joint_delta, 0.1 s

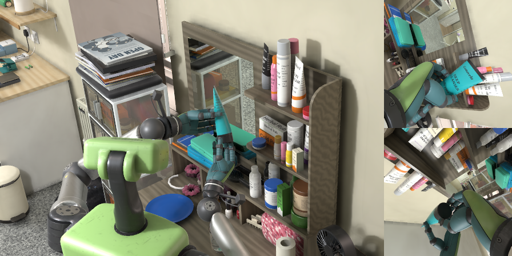R joints 36 7 -50 109 116 43 56, 565 36 516, 34 26 90, 94 -2 -35, 29, tips 21 25 124, 21 73 126, 4 65 125, -12 64 122, -28 66 109. L joints 75 41 -48 119 39 -62 157, 592 59 594, 48 -87 10, -82 -41 40, 47, tips 15 -15 124, 21 -77 125, 4 -76 126, -13 -75 122, -27 -72 109. Camera -753 -748 1413, 73 49 -48, 52 -85 -9

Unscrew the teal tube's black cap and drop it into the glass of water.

R508445478423321624429482t496533487i499476493m501488495r500500500l500500500 L501501500500501496500485t503459487i499525494m500513495r500506499l500500500
